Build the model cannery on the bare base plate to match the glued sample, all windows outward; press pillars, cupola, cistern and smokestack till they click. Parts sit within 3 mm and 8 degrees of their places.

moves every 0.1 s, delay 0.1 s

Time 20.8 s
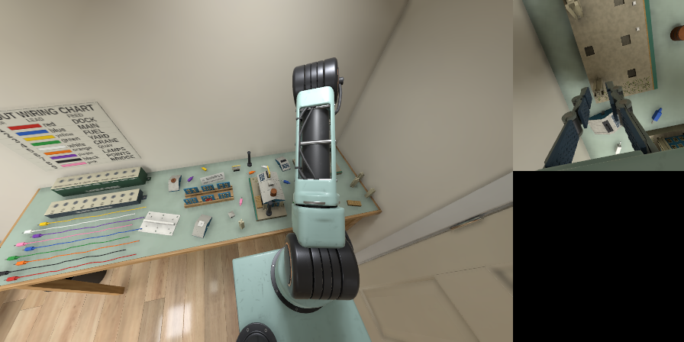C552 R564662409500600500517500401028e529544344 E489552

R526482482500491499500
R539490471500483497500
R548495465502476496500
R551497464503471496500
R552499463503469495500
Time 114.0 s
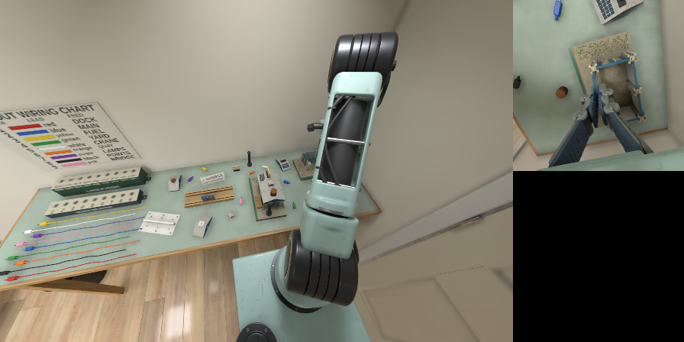C552 R575655393500600500482500598003e542530333 E489552

R500522500
R500520500
R500515499
R500508500
hold
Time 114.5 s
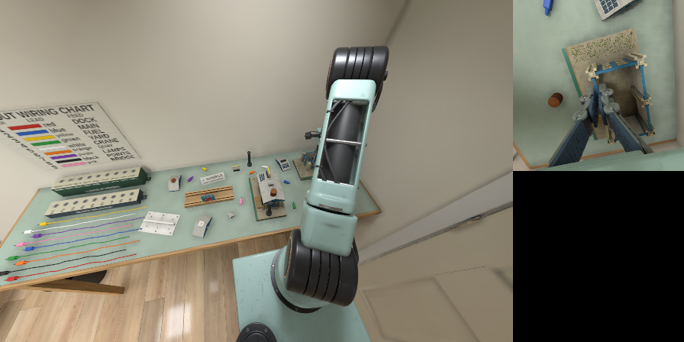C552 R575665393500600500482500598003e543536336 E489552

R500500500
hold
R500500500500500500514
R500500500500500500510
hold
hold
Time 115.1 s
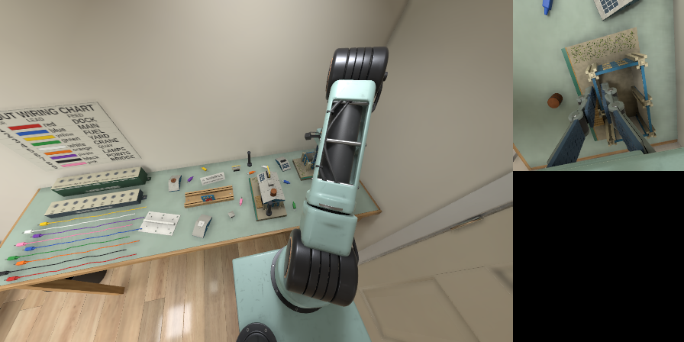C552 R575666393500600500482500598016e544536337 E489552

R500498500
R500489500e494495498
R500479500e492489494
R498470499e494484489
R494464498500500500508
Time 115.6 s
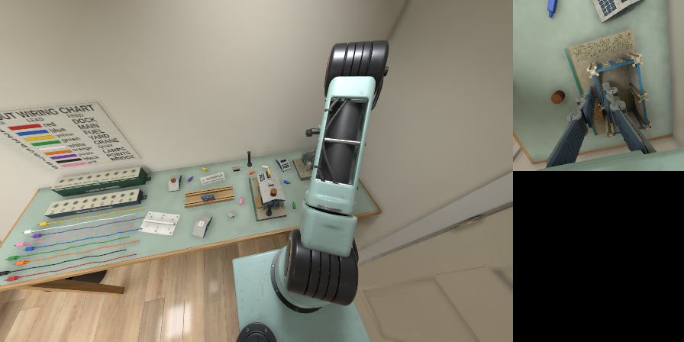C552 R575659393500600500482500598016e542534335 E489552

R481460493
R466461488
R454471484
R446483480
R441492479
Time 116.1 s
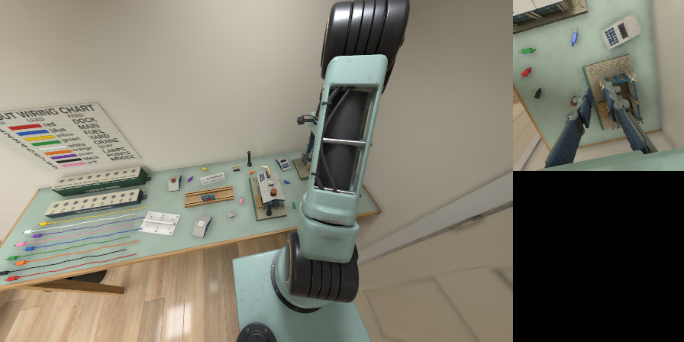C552 R558641388500600501482499598024e533519323 E489552

R441497479
R441500479
R441500479e475491484
R441500479e475493484
R440499479
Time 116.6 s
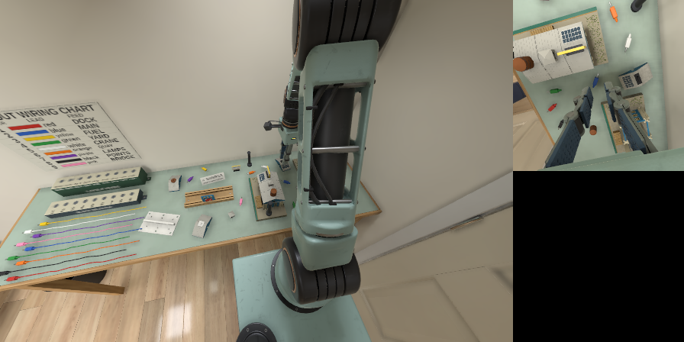C552 R526639377500600500482500598024e519511312 E489552

R442499479
R442500480
R441500479
R441499479
R442499479
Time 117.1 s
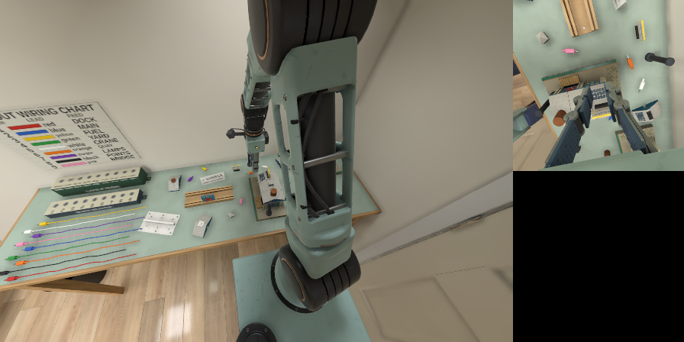C552 R493639366501600500482500598024e508508304 E489552

R441500479
R441501479
R441502479e475505494
R443508480e472509497
R446515481e471513501
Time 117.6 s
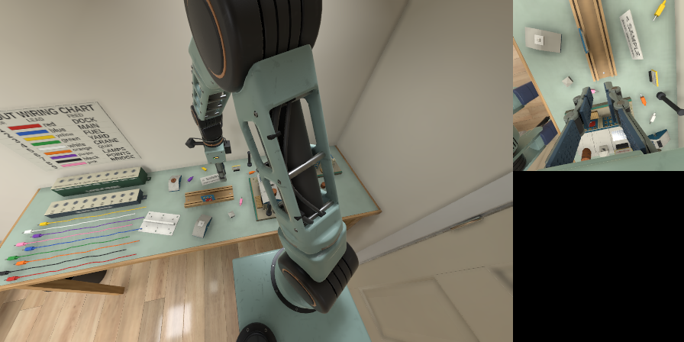C552 R461639355501600500482500598024e496509300 E489552

R456526484e471516506
R470532490e474518510
R484530495e482516510
R494523498e490512509
R499511500e497505505
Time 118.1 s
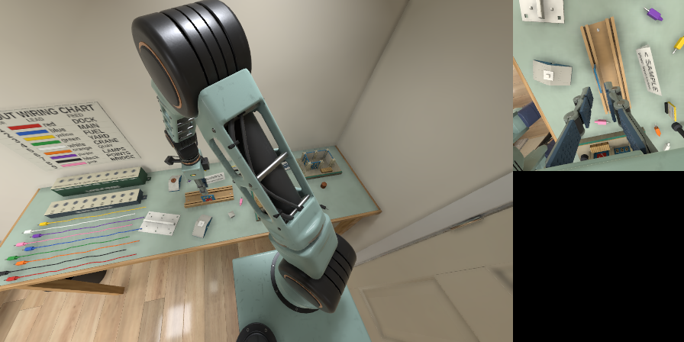C552 R443654349501600500482500598024e481518303 E489552

R501503500500500501500e500501502
Re501499500
hold
hold
hold
R500510500
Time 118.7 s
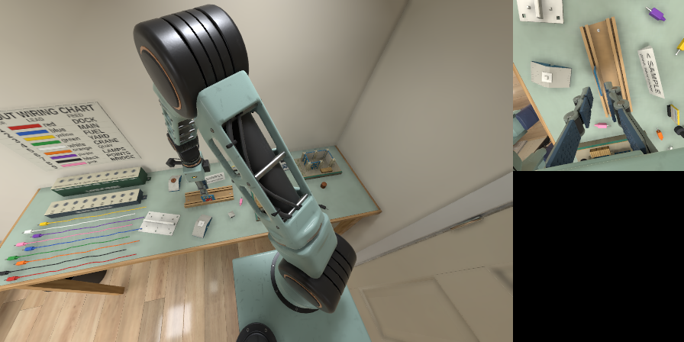C552 R443656349500600500482500598024e480519304 E489552

R499520500
R498525500
R499524500
R500520500
R500514500
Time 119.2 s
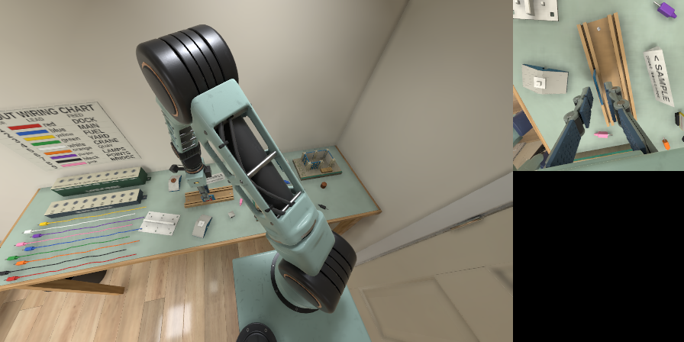C552 R442665349500600500482500598024e476525308 E489552

R500507500
hold
hold
R500500500500501500476
hold
R500500500500500500500
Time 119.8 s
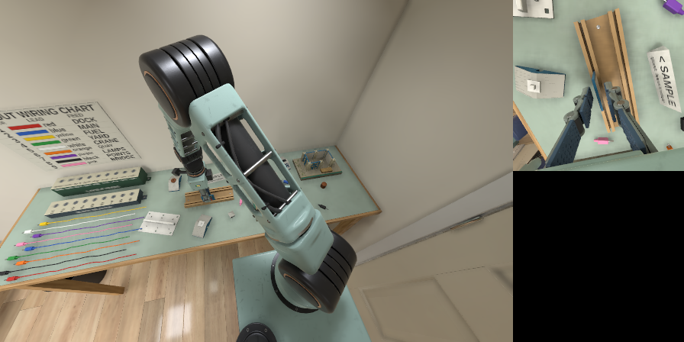C552 R442669349500600500482500598024e475527310 E489552

hold
hold
hold
R500500500
hold
hold
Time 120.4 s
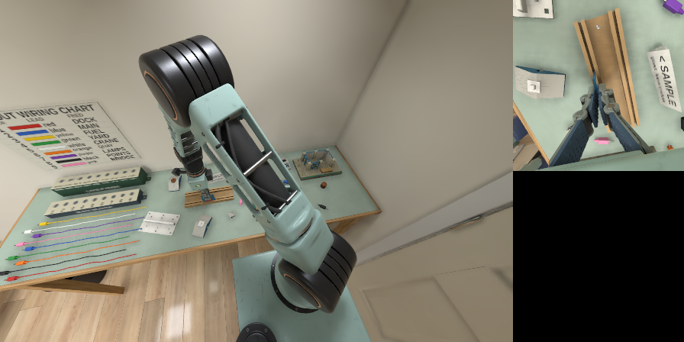C552 R442669349500600500482500598003e475527310 E489552

R500489500
R500477500
R502467500
R504460501
R511451504
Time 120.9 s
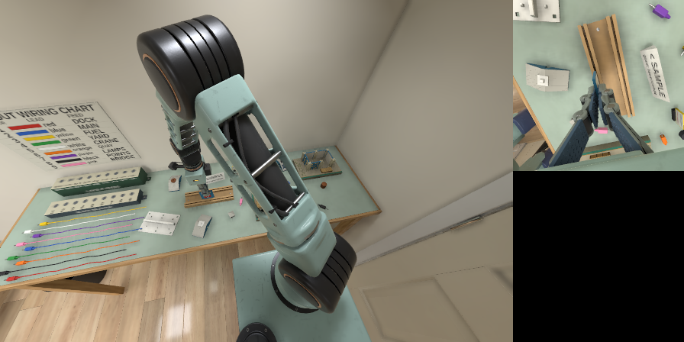C552 R443658349499600500483500598003e478522306 E489552

R520447507e528474480
R532452510
R542461514
R552474518
R557487519
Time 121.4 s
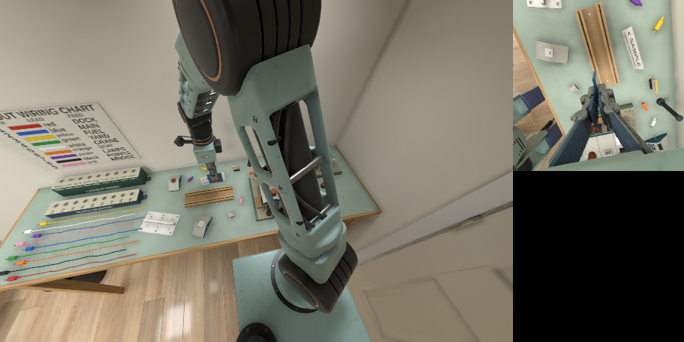C552 R459633354499600501483499598003e494509297 E489552

R558494520
R559497521
R559498521
R559499520
R559498520
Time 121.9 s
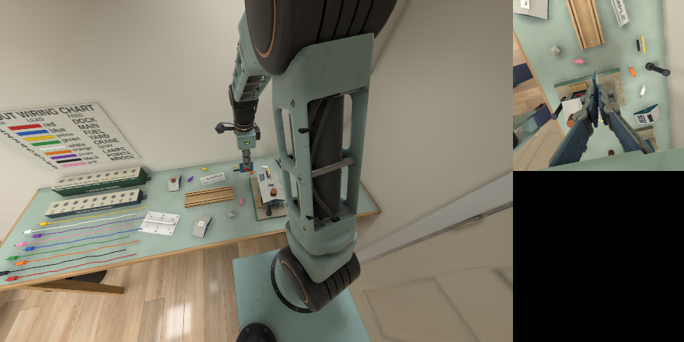C552 R491631365499600500483500598003e507505298 E489552

R559498520e513502509
R558498520e512503511
R559498520e514505513
R560498521e515506515
R559498520e516507517
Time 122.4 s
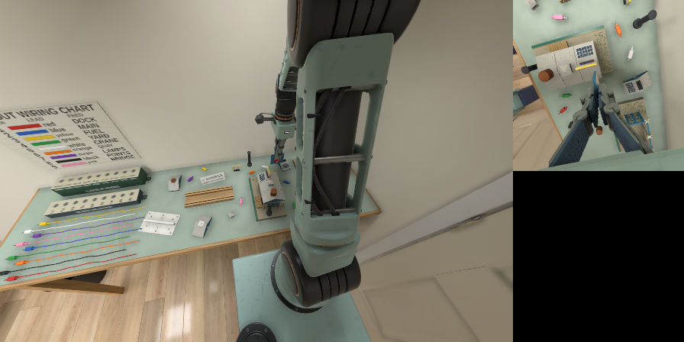C552 R524629375499600499483500598003e516507304 E489552

R559498520e517508518
R559498520501500500500
R558498520
R559498520
R559500520
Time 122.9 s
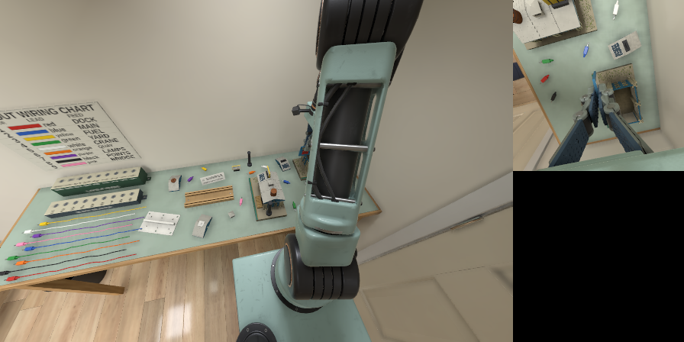C552 R557628385499600500482500598003e527512314 E489552

R558503520
R556512519
R552522518e525529526
R539533513
R524538508
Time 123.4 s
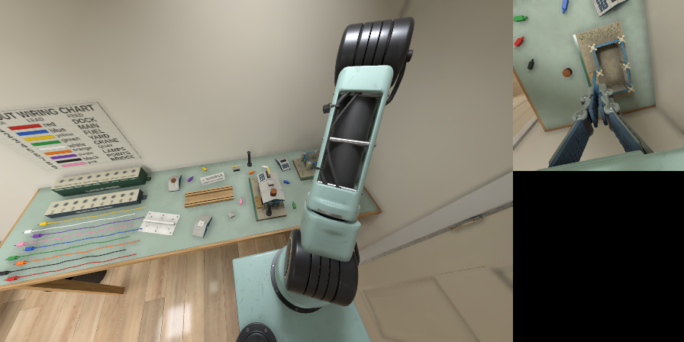C552 R587635395498600499482501598003e542526328 E489552

R511534504
R503523502
R499512500
hold
hold
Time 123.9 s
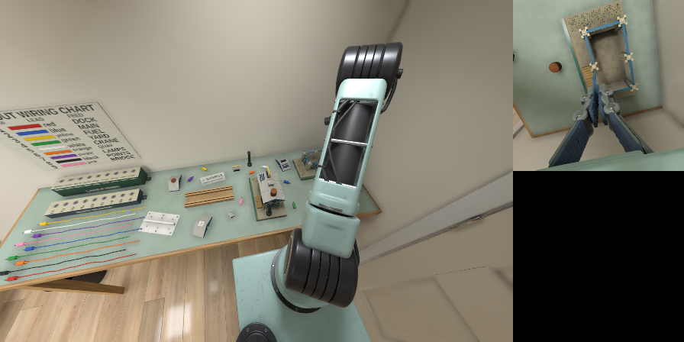C552 R591648396499600500482500598003e548534334 E489552

hold
R500503500
R499506500499500499500
R499506501
R500505501
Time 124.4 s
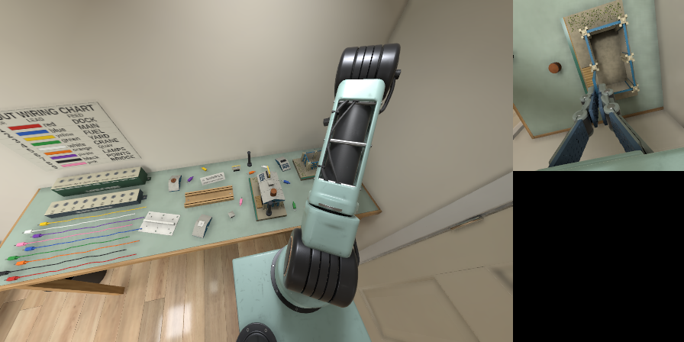C552 R591650396500600499482501598003e547535334 E489552

R501506500
R500506500
R499504500
hold
hold
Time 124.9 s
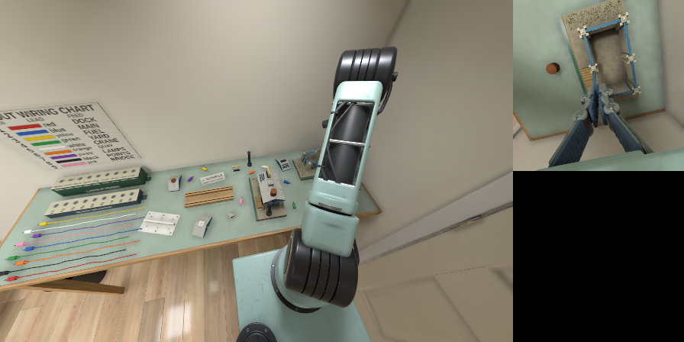C552 R591652396500600499482501598003e547536336 E489552

hold
R500508500
R500516500
R501522500
R500522500
R500520500
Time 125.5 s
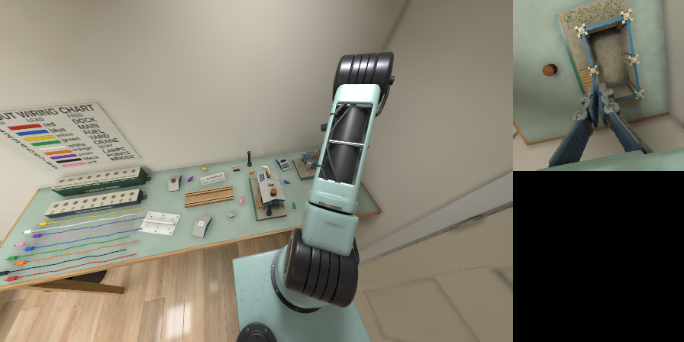C552 R591658396500600499482501598003e548539337 E489552

R500515500
R500508500
hold
hold
R500500500500500500514
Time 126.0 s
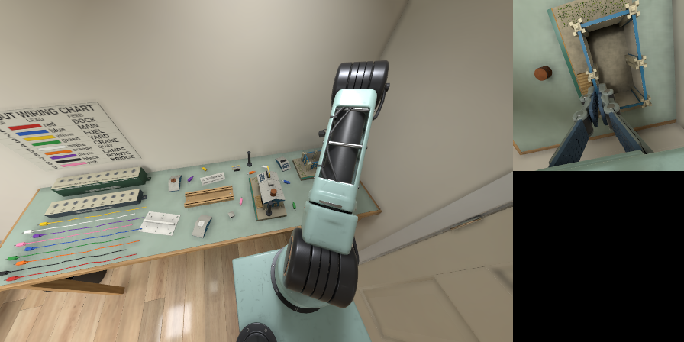C552 R591665396500600499482501598003e550543339 E489552

R500500500500500500510
hold
hold
R500498500
R500489500
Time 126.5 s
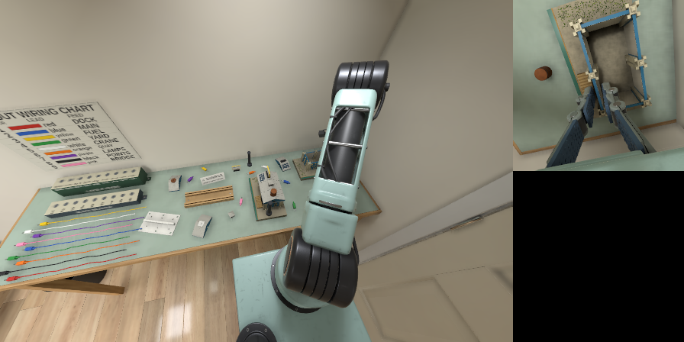C552 R591665396500600499482501598016e550543339 E489552

R500479499500502500500
R499477499500510500500e490489496
R497481499500521500484
R491487499500530500500
R488491497500535500500
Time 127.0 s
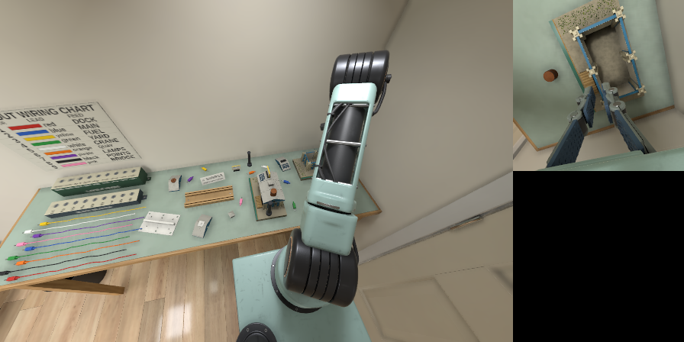C552 R590656396500600500498500600013e546538337 E489552

R486496497500534500500
R487502498500531501500
R490508498500522501500
R495512499499512500500
R497509499
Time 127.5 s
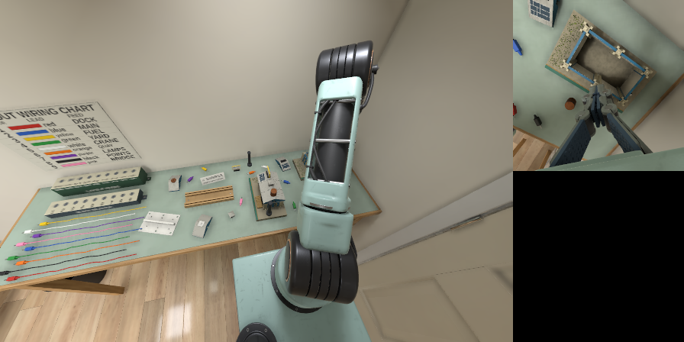C552 R584655395500600500553500585000e538536337 E489552

R499503500500501500500
hold
hold
R500504500500500500500
R499508499
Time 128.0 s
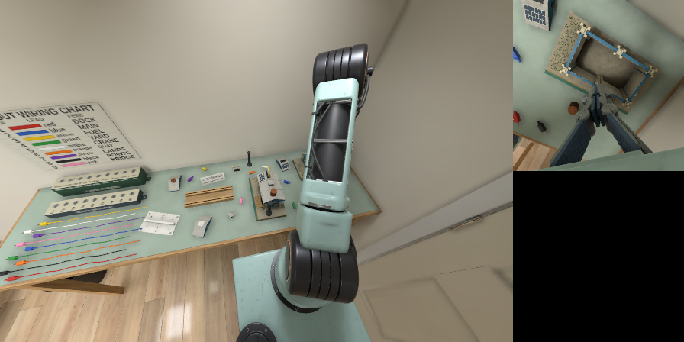C552 R583657395500600500557500582000e538537338 E489552

R499510499
R500510500
hold
hold
R500498500
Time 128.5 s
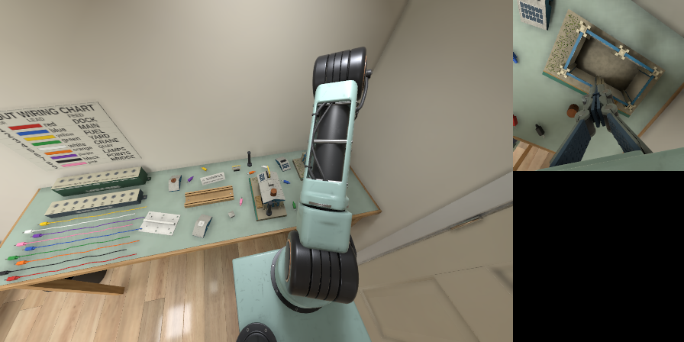C552 R583660395500600500557500582000e539538340 E489552

R503493500
R515491503e504502500
R527493505e512509503
R534498507e519514505
R533501507
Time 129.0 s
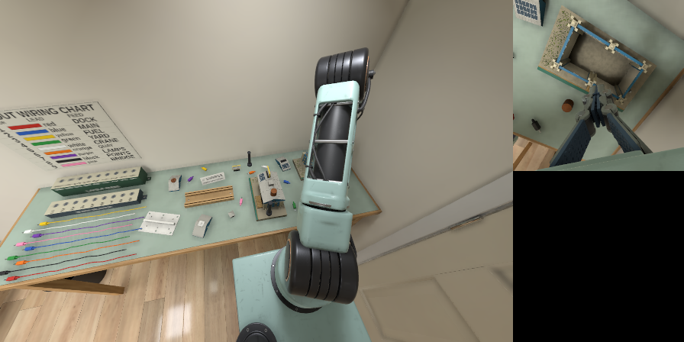C552 R589657395500600500557500582000e541539340 E489552

R522504504
R511506502
R503508501
R500509500
R500506500
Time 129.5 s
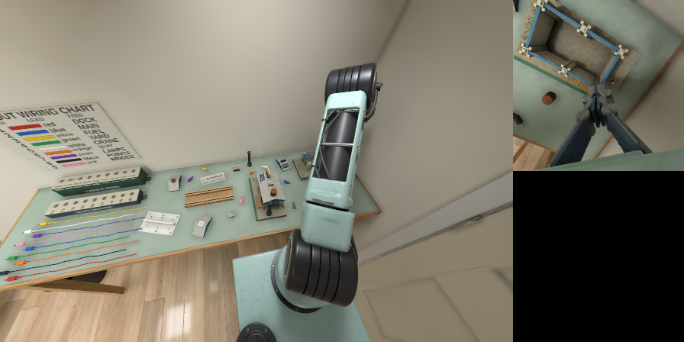C552 R599660397500600500557500582000e548546341 E489552

R500503500
R500498500
R499493503
R497490516
R494493529
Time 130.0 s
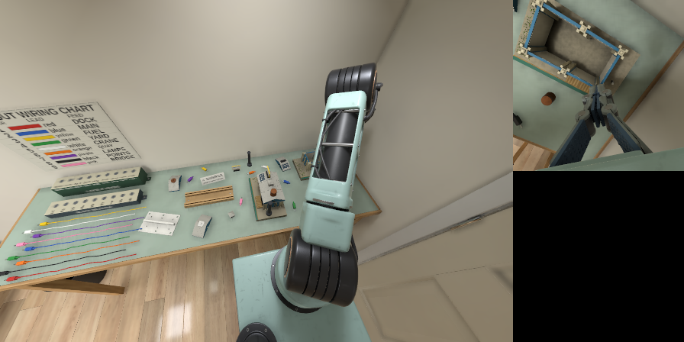C552 R599659398500600500557500582000e548545341 E489552

R492499536
R493502535
R495504524
R498506512
R499508505
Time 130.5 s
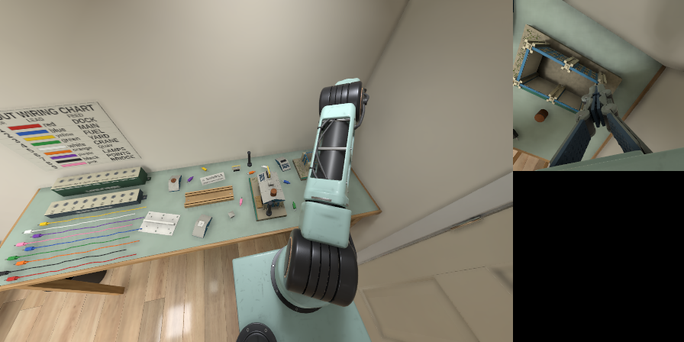C552 R596658414500600499557501582000e549558346 E489552

R500509502
R500506500
R500503500
R500498500
R498493499
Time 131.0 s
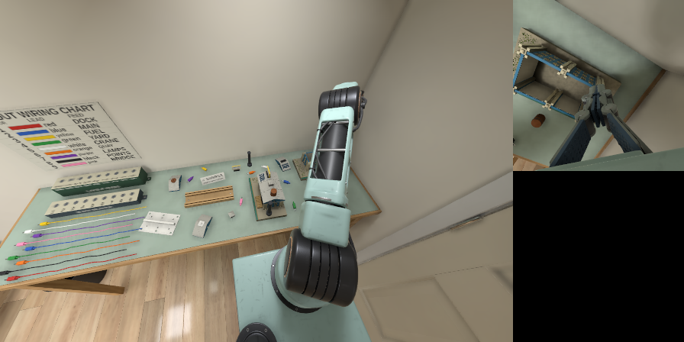C552 R596660415500600500557500582000e550560347 E489552

R486490497
R473492495e477480498
R466498494
R467502493
R478504495
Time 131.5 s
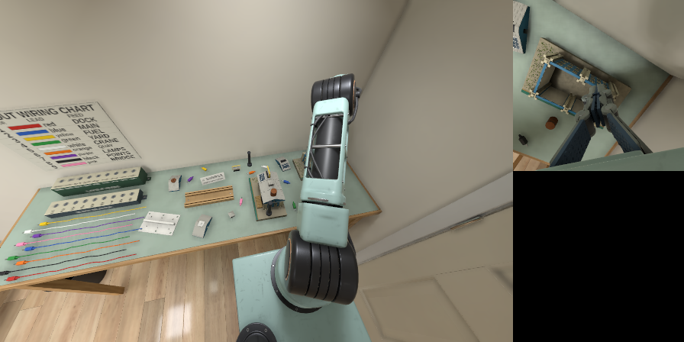C552 R586657413500600500557500582000e542552346 E489552

R489505498
R497508499
R499509499
R500506500
R500503500
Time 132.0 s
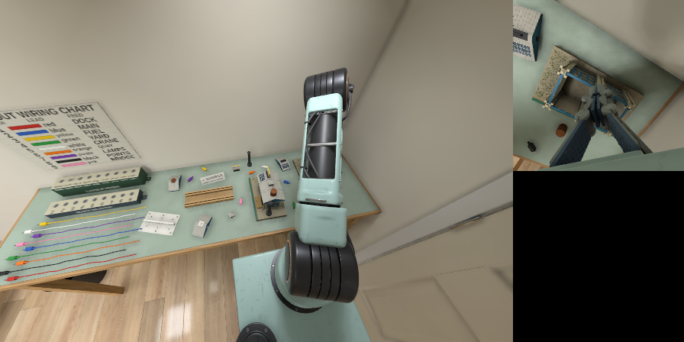C552 R580660412500600500557500582000e538550346 E489552

R500498500
R498493499
R486490497
R473492495
R466498494
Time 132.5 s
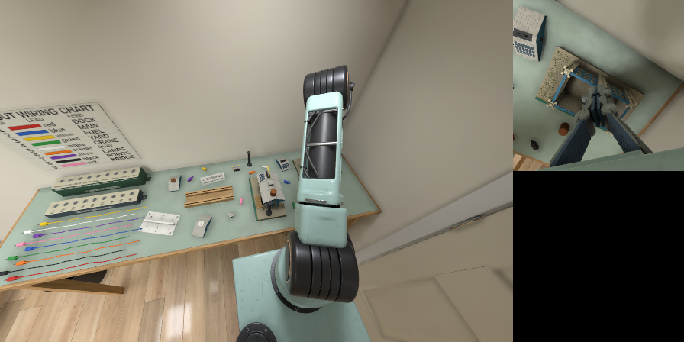C552 R577658412500600500557500582000e536547345 E489552

R468502494
R478504495
R489505498
R496508499
R499510500e497506503
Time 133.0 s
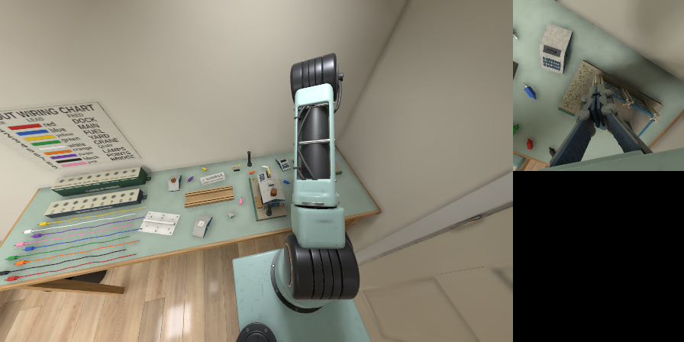C552 R564659409500600500557500582000e528542343 E489552

hold
hold
R500498500
R501493497
R504491485
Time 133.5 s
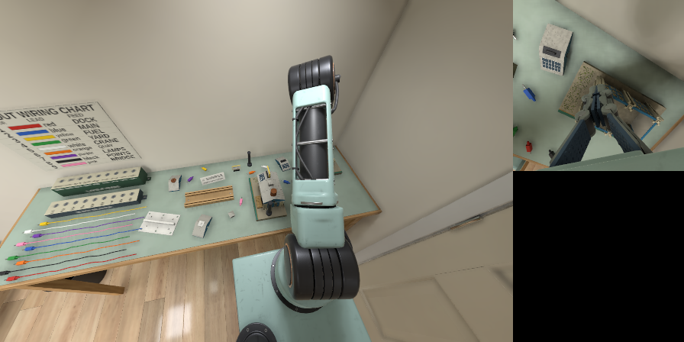C552 R564660409500600500557500582000e527543344 E489552

R506492470
R508497463
R507501465
R504502478
hold
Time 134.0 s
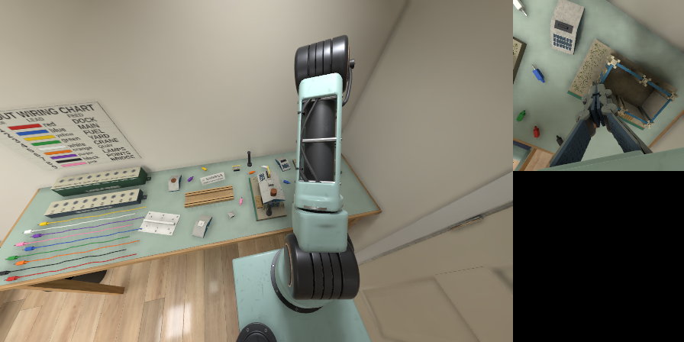C552 R566658395500600501557500582000e528533337 E489552

hold
hold
R501502497
R502505495
R501508497
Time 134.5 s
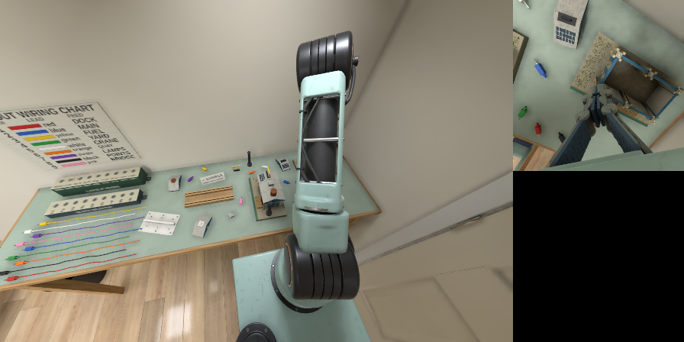C552 R567658392500600500557500582000e528532336 E489552

R500509499
R500506499
R500503499
R500498500
R500494500
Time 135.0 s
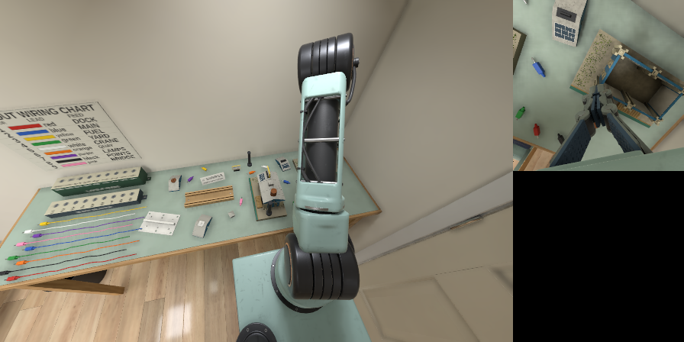C552 R567660392500600500557500582000e529533337 E489552

R500493500
hold
hold
hold
R499488500
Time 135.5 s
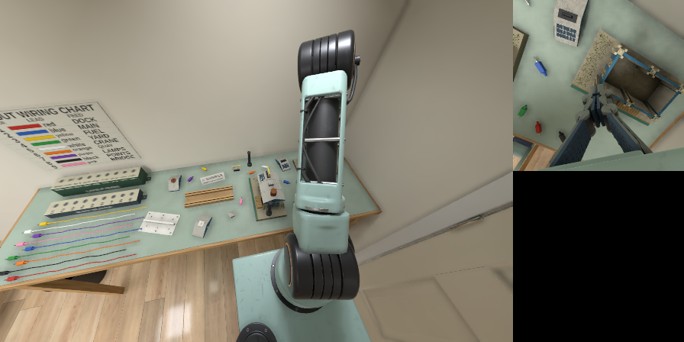C552 R567658391500600500557500582000e529532336 E489552

R497475499500500500524e492488490
R491463496e488480483
R482456493500499500500e485474476
R468460487500498500500
R455470481499497500500
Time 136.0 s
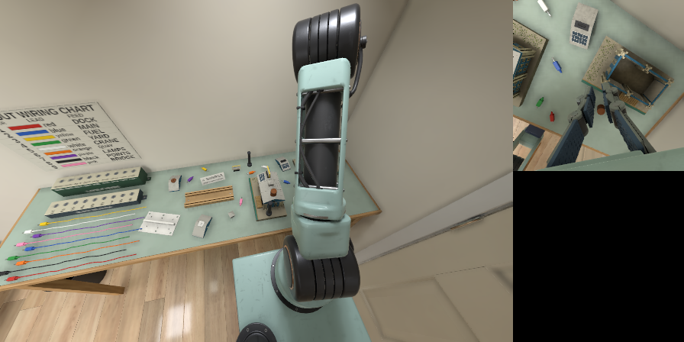C552 R561641389500600501557499582022e524523328 E489552

R447484478499496500500
R443496477499496500500
R443504477499495500500
R441506476499495501500e479491480
R442507476499495501500
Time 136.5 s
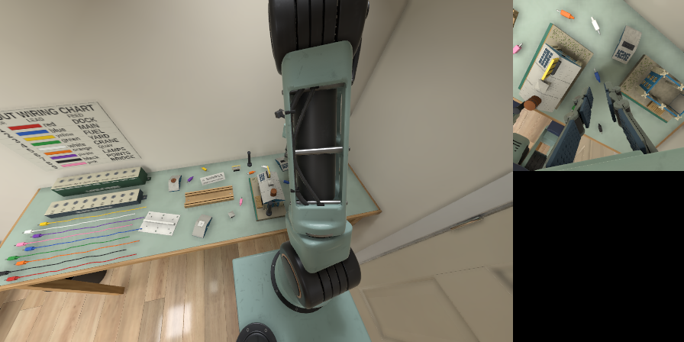C552 R531636378500600501550499587024e512512312 E489552

R442507477499495500500
R443506477499495500500
R443506476500495501500
R443507476500495501500
R442506476499495500500
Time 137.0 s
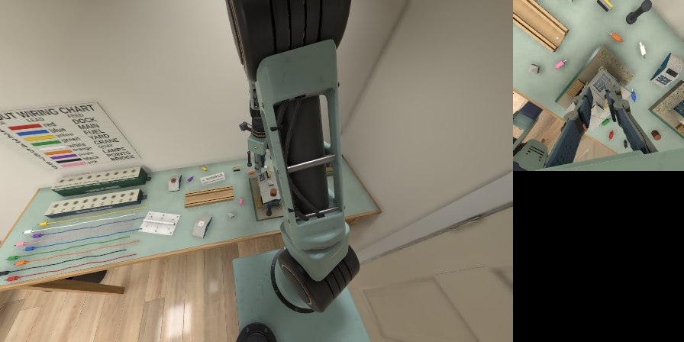C552 R499640365500600501541499591024e502508302 E489552

R442506477499495500500e479503488
R442506477500495501500e478504488
R443506477500495501500
R443507476500495501500
R442507476500495501500
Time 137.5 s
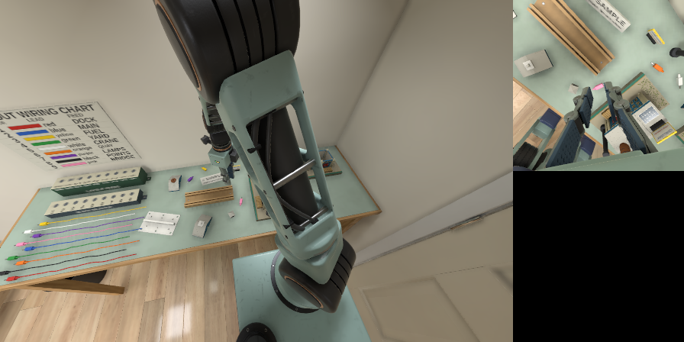C552 R467643353501600500532500595024e491510296 E489552

R443506477500495501500
R442506476499495501500
R442507476499495500500e472514491
R441507477500495500500e471515489
R443506477500495501500e473516490
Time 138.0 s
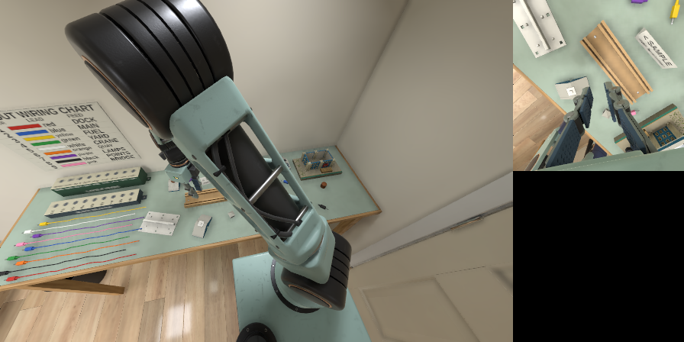C552 R435647340501600500523500597024e477516291 E489552

R443506477500495501500
R443508477500495501500
R443513476500496501500
R446519478500497501500
R457527483
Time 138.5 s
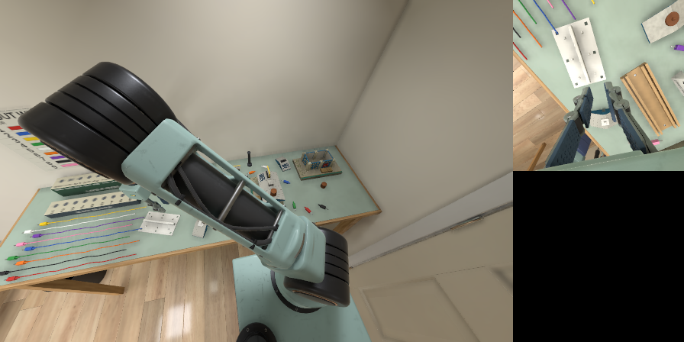C552 R403652328501600500515500599024e461527287 E489552

R469533487
R483530494
R494522498
R499511501
R501504501
